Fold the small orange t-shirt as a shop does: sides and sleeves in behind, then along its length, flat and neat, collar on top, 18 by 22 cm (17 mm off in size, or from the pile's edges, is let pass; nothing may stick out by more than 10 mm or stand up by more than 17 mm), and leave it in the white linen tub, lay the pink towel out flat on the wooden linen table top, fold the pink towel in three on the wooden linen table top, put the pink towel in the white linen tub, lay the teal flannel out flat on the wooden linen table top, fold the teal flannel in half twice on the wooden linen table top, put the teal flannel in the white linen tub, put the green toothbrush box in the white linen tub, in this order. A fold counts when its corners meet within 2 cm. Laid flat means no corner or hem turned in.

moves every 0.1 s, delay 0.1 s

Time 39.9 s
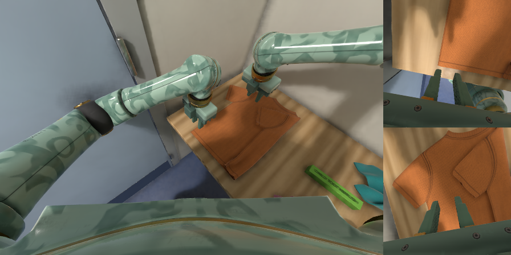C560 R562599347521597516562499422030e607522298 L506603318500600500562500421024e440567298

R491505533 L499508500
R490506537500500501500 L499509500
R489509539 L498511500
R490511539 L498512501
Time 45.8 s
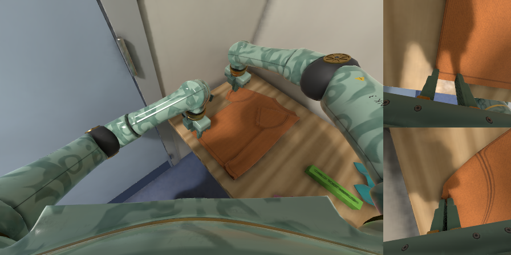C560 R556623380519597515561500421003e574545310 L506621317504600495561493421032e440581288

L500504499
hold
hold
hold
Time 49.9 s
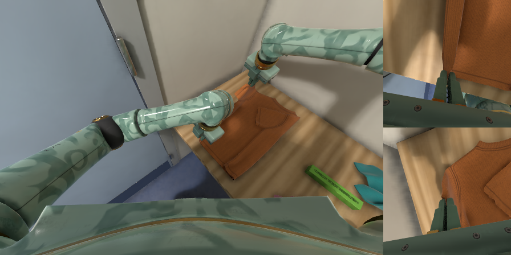C560 R567600366507596525561516423003e606528299 L511615310491599511561514422004e446576293

R523491469503500505500 L506496491505500504500e510485509
R524497469503500505500 L507498490505500504500e512489506
R523503469503500505500 L507500490505500504500e513491503
R522508470503500505500 L506502491505500504500e512491503
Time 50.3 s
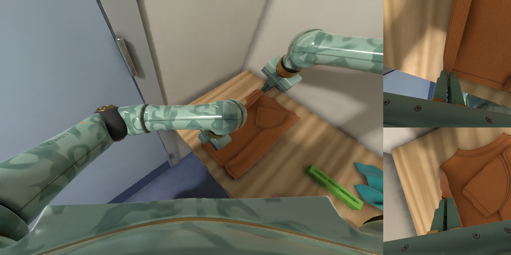C560 R577598353500595531560525424003e622527285 L514614306485597519559524423004e450570296

R521512472503500505500 L506502492505500503500e512490503
R519516476503499504500 L505503493504500503500e512491503
R516518479503499504500 L505504494504500503500e512492502
R513519482503500504500 L504505494503500503500
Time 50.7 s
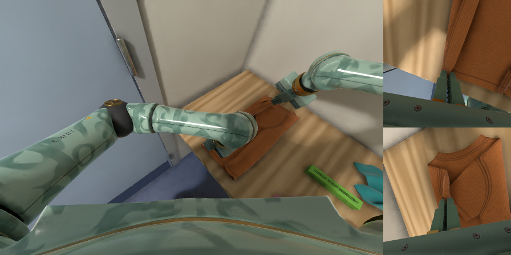C560 R585603342493593535558532426003e632530270 L517615303480595525558532425004e455566298

R511519485503500503500 L503504495503500503500
R509518488502500503500 L502505496503500502500
R507517490502500502500 L502505497503500502500
R505514492502500502500 L502504498503500502500
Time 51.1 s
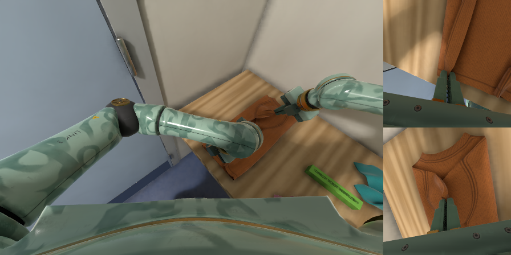C560 R590611336489591539557538427003e636533261 L518617301477593530557538427004e459565297

R504512494 L501503498
R503510495501500502500 L501502498501500501500
R502509496 L500502499501500501500
R502508497501500501500 L500502499502500501500
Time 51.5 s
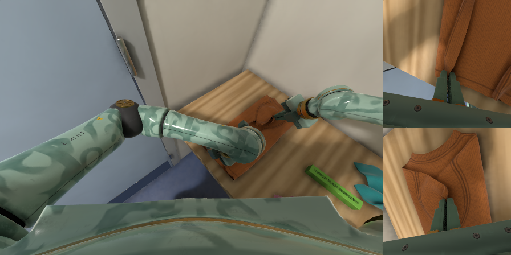C560 R591617334486590541556541428003e637535258 L519619300475591532556541428004e462565297

R502506498
R501503499501500500500 L500501499
hold
hold
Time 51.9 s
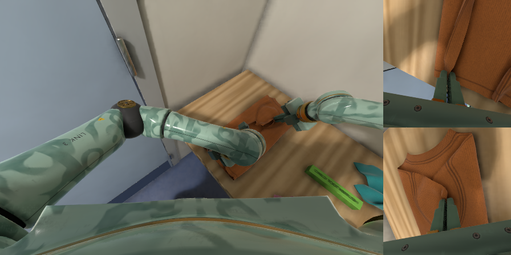C560 R592619333486590542555542428003e637535258 L519619300474591533556542428004e462565296

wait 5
L499499502
L497499504
L496499504
R499499500500500500517 L496499504500500500514
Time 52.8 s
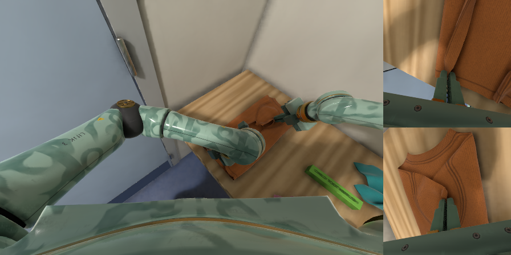C560 R592619333486590542555542428003e637536258 L518619301474591533556542428004e462565297

hold
R500498500500500500524 L499499501500500500527
R500496500 L500498500
R500496500 L500498499
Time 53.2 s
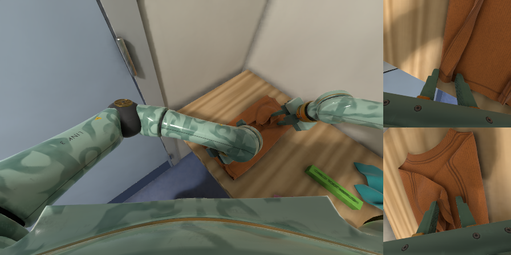C560 R592619333486590542555542428044e637535258 L517619302474591533556542428036e461565297

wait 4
L500499500
hold
hold
hold
R500500499498500499500 L499500500499500499500
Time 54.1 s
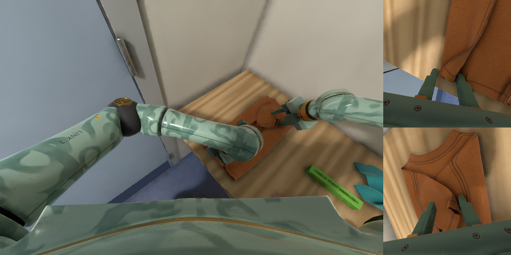C560 R592618334486590542555542428044e637535257 L517618302474591533556542428036e461564297

R501500499496500498500 L499500500497500498500
R501500499495499497500 L500500500495500497500
R501501499495499497500 L500500500495500496500
R501501499494500496500 L500500499494500495500
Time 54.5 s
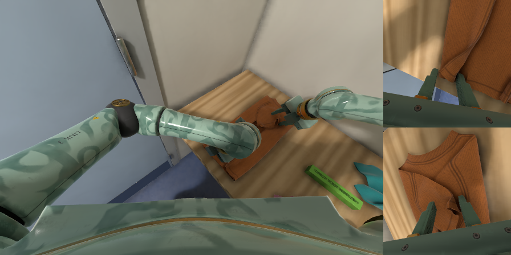C560 R592618333488592537557537427044e636535259 L517618302477593529557537427036e459565297

R501501498492500495500 L501500498493500494500
R501501498491500494500 L501501499492500494500
R502502498490500494500 L501501499491500493500e488513495
R502501498489500493500e492496519 L501500498490500492500
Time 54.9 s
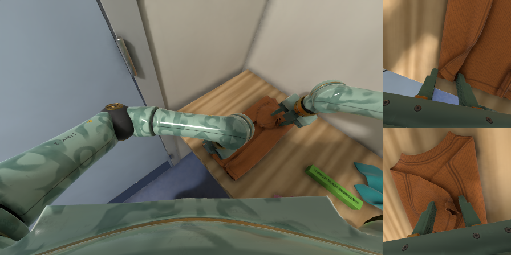C560 R593619333494596527559525423044e634535264 L518619302485597520559525423036e454569296

R502500497489500493500 L502500497490500492500
R502500497492500494500 L502500497492500494500
R503500495494500496500 L503500495495500496500
R505500492496500497500 L505499494496500497500
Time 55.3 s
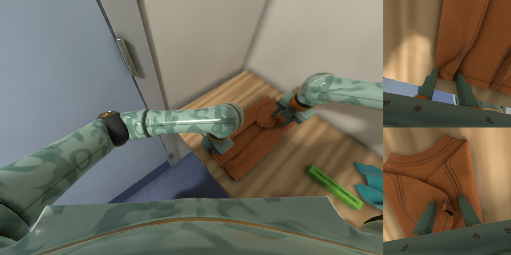C560 R594619332504599513561508421044e631534271 L519619301495600506561508421036e450573294

R507500490497500498500 L506499492497500497500
R509500488497500498500 L506500491497500497500
R510499486497500498500 L507500490497500498500
R510499486497500498500 L507500490498500498500
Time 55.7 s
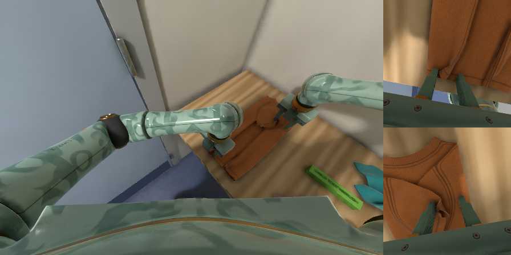C560 R597619328507599507561501421044e632534270 L521619298500600501561501421036e450575293

R509500488498500498500 L507500491498500499500
R508500489498500498500 L506499492498500499500
R507500490 L505499492
R506499491499500499500 L504500493499500499500
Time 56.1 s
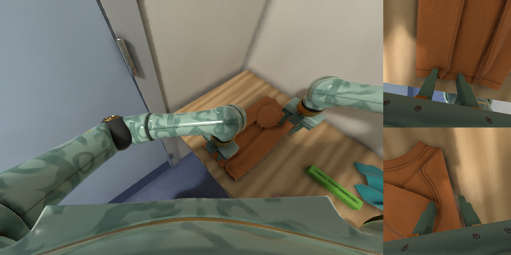C560 R601619323510599504561497421044e633533267 L524619294502600497561497421036e452575292

R505499492498500499500 L504500494499500499500
R503500495 L503500496499500499500
hold
hold
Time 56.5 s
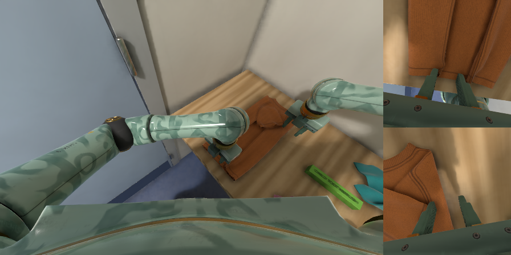C560 R603619320511599502561495421044e634533264 L526619292503600496561495421036e453576292

hold
R500495500 L499496500
R500491500 L499492500e500498502
R500490499 L500490500
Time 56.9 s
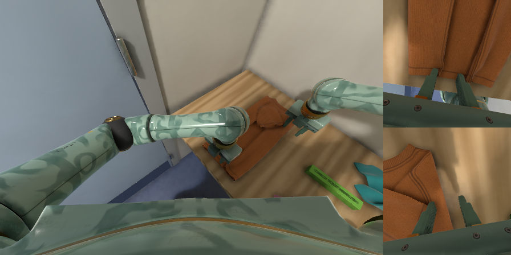C560 R603618320511599502561495421044e634533264 L525618292503600496561495421036e453576292

R500490500 L500489499
R500489500 L500489500
R499490499501499500500 L500490500500501500500
R499491500502494499500 L500491500500505500500
